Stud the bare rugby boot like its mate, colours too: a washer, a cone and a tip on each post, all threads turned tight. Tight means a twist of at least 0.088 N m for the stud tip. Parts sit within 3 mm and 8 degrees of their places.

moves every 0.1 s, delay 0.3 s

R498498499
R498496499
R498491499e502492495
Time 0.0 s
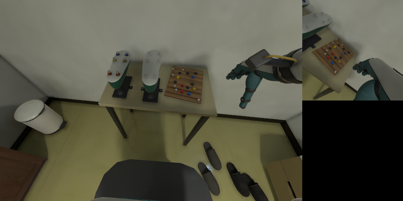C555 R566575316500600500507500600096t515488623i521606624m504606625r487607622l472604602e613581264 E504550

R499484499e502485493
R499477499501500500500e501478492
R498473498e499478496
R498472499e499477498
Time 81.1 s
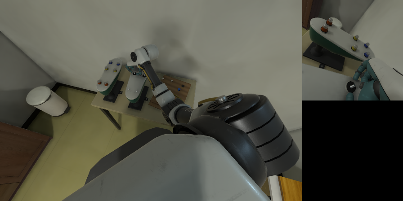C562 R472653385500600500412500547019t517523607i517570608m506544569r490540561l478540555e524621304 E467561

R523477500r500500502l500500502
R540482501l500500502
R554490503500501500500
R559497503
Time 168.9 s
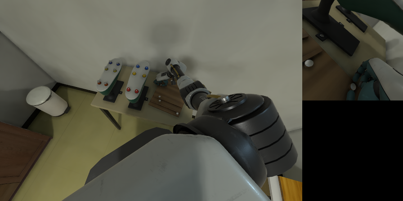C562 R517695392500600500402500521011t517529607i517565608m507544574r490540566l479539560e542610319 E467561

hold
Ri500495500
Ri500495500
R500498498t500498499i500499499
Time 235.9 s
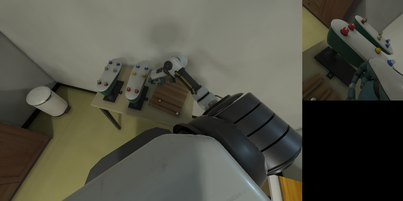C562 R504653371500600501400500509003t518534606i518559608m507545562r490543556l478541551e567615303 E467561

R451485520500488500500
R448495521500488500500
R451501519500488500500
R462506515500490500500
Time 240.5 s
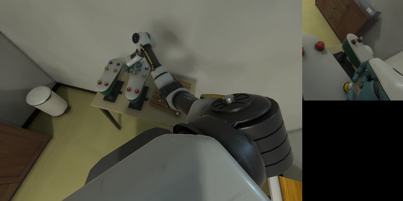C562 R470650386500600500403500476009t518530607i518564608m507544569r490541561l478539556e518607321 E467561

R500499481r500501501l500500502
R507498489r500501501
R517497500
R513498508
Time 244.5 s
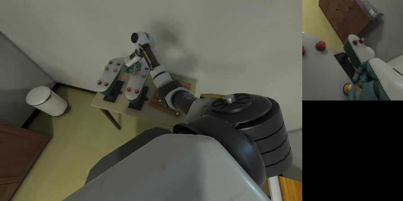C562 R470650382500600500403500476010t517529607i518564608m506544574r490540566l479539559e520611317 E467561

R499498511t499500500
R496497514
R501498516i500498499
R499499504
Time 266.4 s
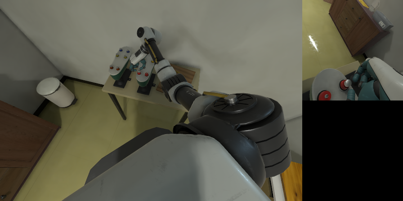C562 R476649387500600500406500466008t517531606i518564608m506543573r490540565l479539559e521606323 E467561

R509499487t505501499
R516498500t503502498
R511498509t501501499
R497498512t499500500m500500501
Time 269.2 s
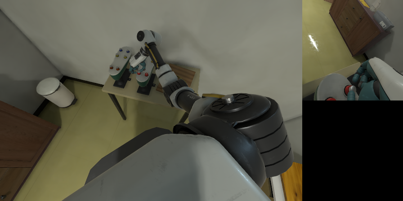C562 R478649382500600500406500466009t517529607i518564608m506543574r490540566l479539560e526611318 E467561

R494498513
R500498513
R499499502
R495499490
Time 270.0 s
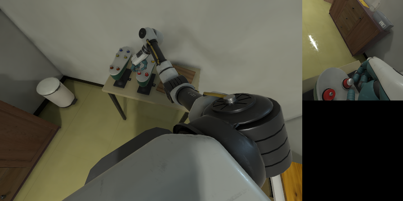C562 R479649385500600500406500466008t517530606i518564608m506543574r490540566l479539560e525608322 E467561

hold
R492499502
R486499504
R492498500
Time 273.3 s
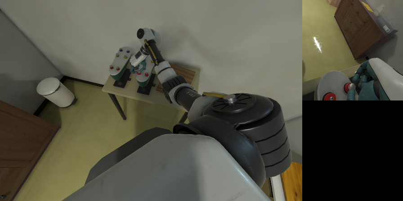C562 R479649385500600500409500460006t517531607i518562608m506543574r490540566l479539560e523606323 E467561

Rt501503498i501496498r500500499
Rt502513494i503489493m500500497r500500497l500500498
Rt503521488i504483487l501500497
Rt502521487i503481486m500500497r500500497
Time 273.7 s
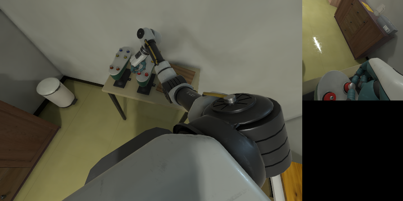C562 R479649385500600500409500460004t517531606i518558608m506543574r490540566l479539560e523606323 E467561

R501499498500503500500t502523486i503479485m500500497r500500497l501501497
R500499499500516500500m500500497r500500497
R501499499500532500500m500500497r500500497l500500498
R501499500500542500500m500500497r500501497l500500498
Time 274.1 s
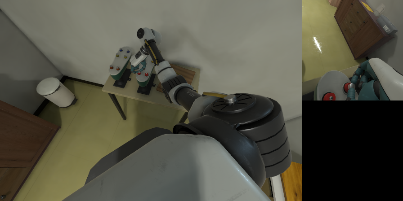C562 R479649385500600500408500460002t517533606i519558608m506543571r490540563l479539557e524607323 E467561

R501500500500544500500
R501500500500544500500t506522486m500500497r500501497l500501498
R501499499501544500500
R501499499500544500500
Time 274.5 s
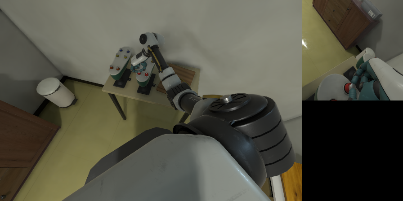C562 R479649385500600500400500508001t515534607i518558608m506543567r490541559l479540554e531615314 E467561

R501500499500544500500m500501498r500501499l500501499
R501500499500544499500
R501500498500545499500
R502500498500544499500m500501499r499501499l500500499
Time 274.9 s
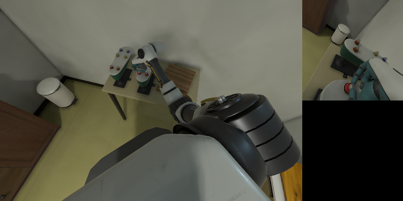C562 R479649385499600500422500562002t514534607i519558608m506544564r490541557l478541552e530623302 E467561

R502500498500542500500
R502499498500528499500
Rt512522485r500501500
R503499498500503499500
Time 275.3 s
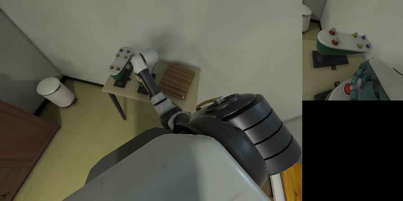C562 R480649385499600500463500593002t511534606i519558609m506545563r490542556l478542551e518625293 E467561

hold
hold
Rt508512493i502488493
Rt500499500i500499500
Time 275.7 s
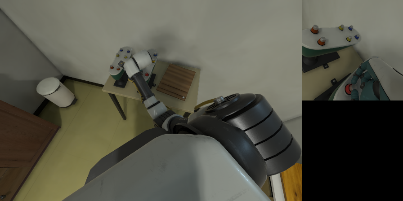C562 R480649385499600500479500598002t509535606i519558609m506545562r490543556l478542551e516625292 E467561

Rt499498500i499502500
Rt498495500i497505500
Rt501492500i499508499m500499503r500499502l500499501
Rt505495500i498508499m500499506r500498505l501497503
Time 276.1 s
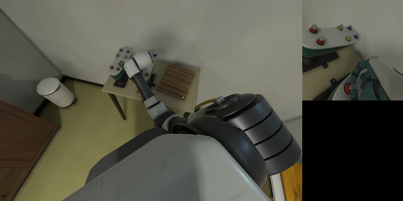C562 R480649385500600500480500598004t510533606i520560609m506545562r490543556l478542551e516625292 E467561

Rt506498500i498504499r500499504l500499504
Rt505501500i499500500m500500506r500499506l501499503
R502492499500499500500m500500506r500499505l501500505
R507482497500498500500m500499505r500499504
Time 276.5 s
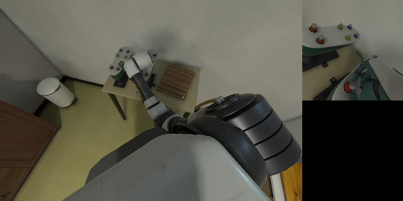C562 R480649385500600500480500598013t515528606i517567608m506544568r490542560l478540554e515625292 E467561

R520478494501494500500t501500500l500500504
R536482489500489500500m500500501r500500501l500500502
R550490486500484500500r500500501
R555497485500482500500
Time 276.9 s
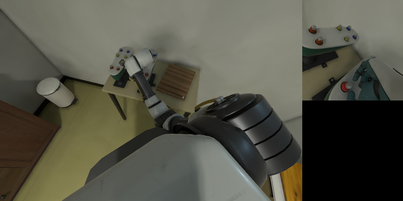C562 R486644384500600500474500597011t517528606i518566608m506543574r490540565l478539559e519625292 E467561

R554506485500482500500
R552513485500483500500
R549520484499483500500
R545527485499483501500
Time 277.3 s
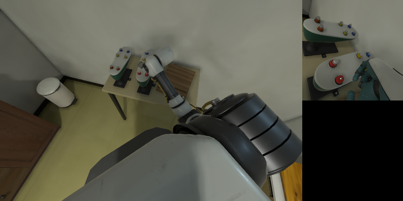C562 R506644378500600501452500588012t517528606i518566608m506544574r490540566l478539560e552624293 E467561

R542533487499483501500
R540537489500483500500
R539538490500483500500
R539538490500483500500
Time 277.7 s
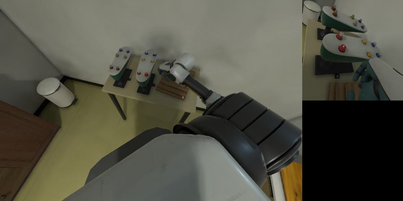C562 R524656373500600500433500574012t517528606i518566608m506544574r490540566l478539560e587606292 E467561

R539538490500483500500
R539538490500483500500
R538539490500482500500
R537538490500482500500
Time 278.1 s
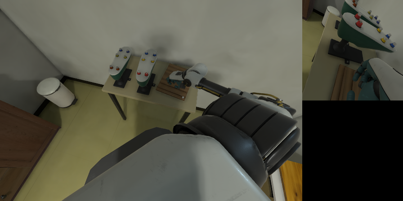C562 R540672369500600500417500556012t517528606i518566608m506544574r490540566l478539560e597594292 E467561

R529535491500484500500
R520529493500487500500
R509520495500491500500
R503509498
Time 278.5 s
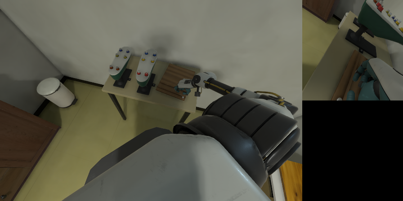C562 R553686366500600500408500539012t517528606i518566608m506544574r490540566l478539560e595596293 E467561

hold
hold
hold
R499502499
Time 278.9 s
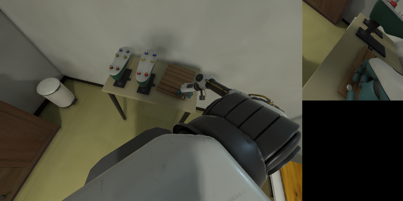C562 R556691365500600500405500531012t517528606i518566608m506544574r490540566l478539560e592600294 E467561

R498506499
R498507499
R498505500
R499504500
R499503500
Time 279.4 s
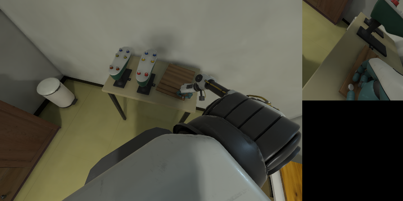C562 R556694365500600500405500531012t517528606i518566608m506544574r490540566l478539560e590602293 E467561

hold
hold
hold
Rt500505500i500495500
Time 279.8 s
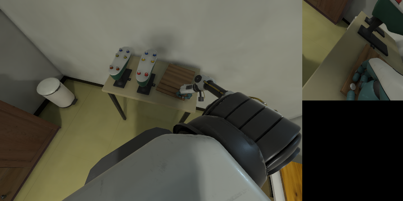C562 R556695365500600500405500531012t517528606i518566608m506544574r490540566l478539560e588603293 E467561

hold
Ri500495500
Ri501495500
Ri501495500
Rt500498499i500499499
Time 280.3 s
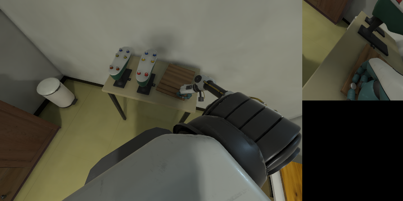C562 R556695365500600500405500531005t517532606i518561608m506544574r490540566l478539560e588603293 E467561

Rt501501498i500498498m500500499r500500499l501500499
Rt501504497i500496497m500500497r500500497l501500497
Rt501505498i501495498
Ri501496498m500500497r500500497l501500497
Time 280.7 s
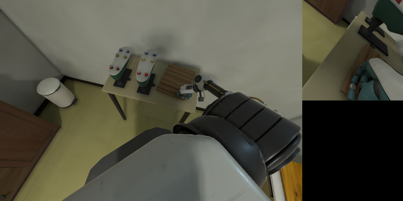C562 R556695365500600500405500531004t517532605i518559607m506544573r490540565l479539559e588603293 E467561

Rt500505499i501494498m500500497r500500497
Rt500504499m500500497l500500498
Rt500502500i501496499m500500497r500500497l500500498
Rt500501499i500497499m500500497
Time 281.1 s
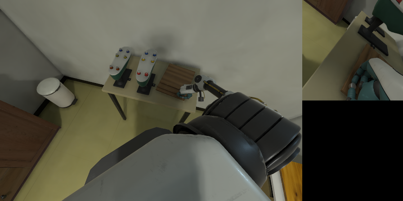C562 R556695365500600500405500531002t518534606i518558608m507544569r490540561l479539556e588603293 E467561

R499495500r500501498l500501499
R499489500r500502499
R495479501500502500500
R489468503500504500500
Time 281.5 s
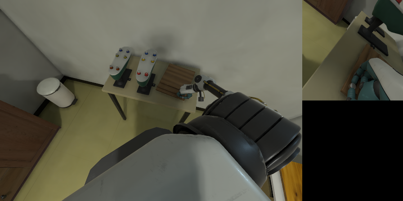C562 R556694365500600500405500531003t518533606i518558608m507544566r490541559l479540554e589603293 E467561

R480461504500505500500
R471457506500506500500
R465456508500506500500
R464456509500506500500
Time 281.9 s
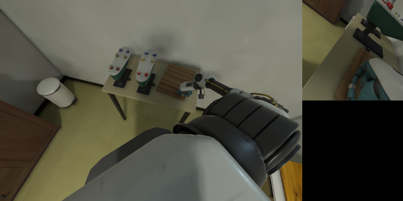C562 R551682366500600500407500536003t518533606i518559608m507544566r490542559l479540554e595595294 E467561

R464456509500506500500
R464457509500506500500
R463457509500506501500
R462457509500506501500
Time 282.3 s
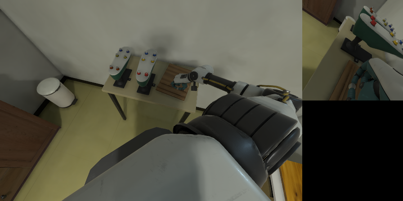C562 R537665370500600500410500544003t518533606i518559608m507544566r490542559l479540554e599588297 E467561

R461460509500506500500
R458464511500506500500
R454470512500506500500
R450478513500506500500
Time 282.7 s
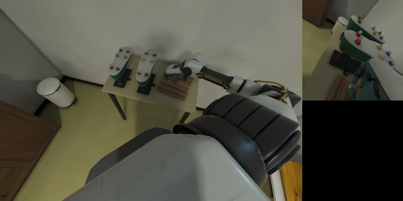C562 R522649374500600500414500551003t518533606i518559608m507544566r490542559l479540554e595592300 E467561

R447487513500506500500
R448495513500506500500
R455501511500505499500t500502499i501496497m500500501
R466505507500504499500i501495497m500501500
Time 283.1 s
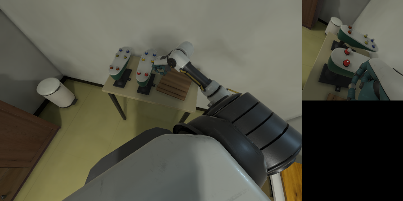C562 R506642378499600500418499557003t518533606i518559608m507544566r490542559l479540554e569614302 E467561

R479506504t500503499m500501499r500501499l500501499
Rm500501498
Rm500500498r500501498l500501498
hold
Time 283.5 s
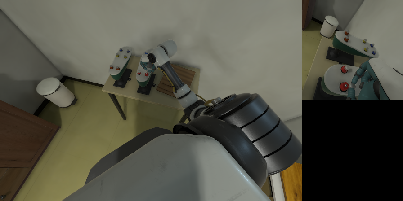C562 R491644382500600500421500562003t518533606i518558608m507545565r490542558l478541553e546622302 E467561

hold
R499503499
R499507499
R499508499
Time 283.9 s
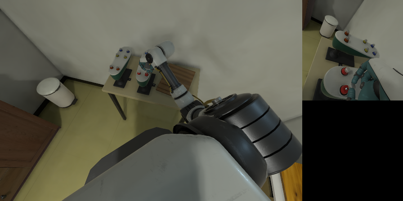C562 R491644382500600500421500562003t518533606i518558608m507545564r490543557l478542551e544622302 E467561

R499506499
R500504499
R500503499
R500502499
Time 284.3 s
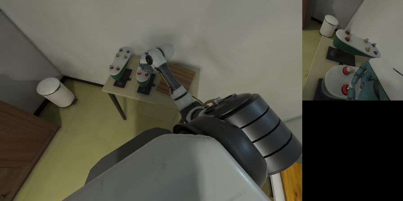C562 R491647382500600500421500562003t518533606i518558608m507545564r490543557l478542551e544623301 E467561

R499502499500501500500
R499501499500508500500
R500500498500516500500
R500499498500524500500t500504498i501495498
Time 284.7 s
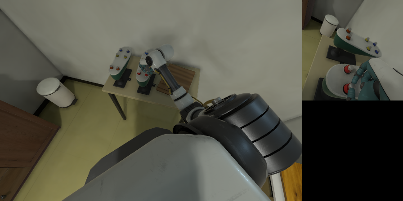C562 R491649382500600500422500563003t518533607i518558607m507545564r490543557l478542551e544623300 E467561

R500499498500530500500t500505497m500501499
R500499498500533500500i501494497r499500499
R500499498500533500500
R500498498500528499500
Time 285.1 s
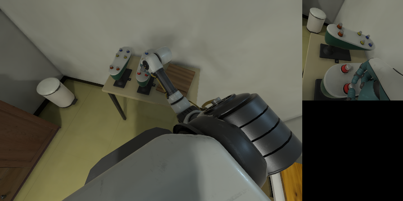C562 R492648382499600500448500585003t517533606i518558608m507545563r490543556l478542551e538626295 E467561

R500497498500522499500
R499496499500513499500
R499497499500506500500
hold
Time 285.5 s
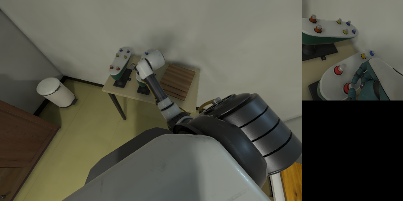C562 R492648382500600500478500597003t517534606i518558608m507545563r490543556l478542551e528628290 E467561

hold
R499499498t501504498i501495498
R499500498500497500500t500501499i500498499
R499500498500485500500t500499500i500501500
R500500500500473500500t500496500i500503500
